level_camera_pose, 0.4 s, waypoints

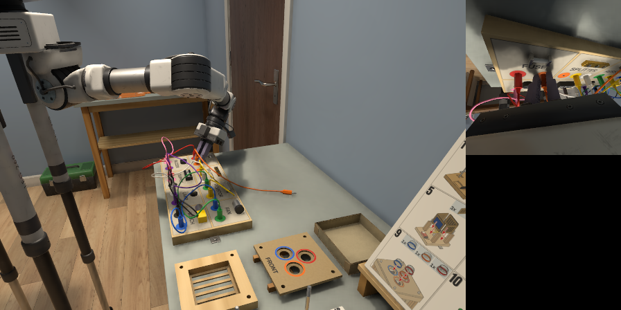R -131 443 917, -43 78 -45, 73 0 -69, 13. Base. Camera 1285, -1 43 90, 100 3 0
R467611479457578455573500431013 B500500500

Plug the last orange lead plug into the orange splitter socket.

R468609479458578455573500431023
